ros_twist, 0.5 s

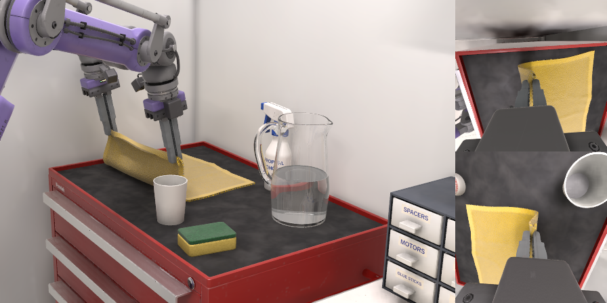R 507 120 891, 19 1 -98, -98 -4 -19, 4. L 490 393 890, 20 1 -98, 98 5 20, 5. Camera -253 -1147 1350, 55 78 -29, 82 -57 2

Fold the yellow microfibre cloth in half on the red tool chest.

right_twist: {linear: {x: 0.144, y: 0.003, z: -0.034}, angular: {x: 0.02, y: -0.37, z: 0.02}}
right_gripper: {position: 0.000}
left_twist: {linear: {x: 0.143, y: 0.000, z: -0.035}, angular: {x: 0.02, y: -0.35, z: 0.00}}
left_gripper: {position: 0.004}
